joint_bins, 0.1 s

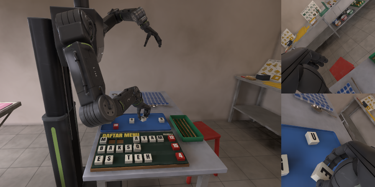R joints 15 30 -67 111 5 -58 36, 353 -8 59, 1 0 -100, 79 61 0, 25, tips 13 20 104, 20 58 105, 5 58 105, -8 34 50, -18 33 46. L joints 147 60 -127 135 83 -69 73, 429 202 470, 0 0 -100, -100 0 0, 81, tips 13 10 103, 18 -89 104, 3 -90 105, -11 -90 102, -24 -88 86. Torso joints 831. Base. Camera 241 -796 482, 11 94 -32, 99 -11 3

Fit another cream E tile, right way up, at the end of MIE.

140 139 117 130 153 142 101 33 128 128 128 128 128 128 128 128 128 128 128 128 128 128 128 128 128 128 128 128 128 128 255 128 128 128 128 128 128 128 128 128 128 128 128 128 128 128 128 128 128 128
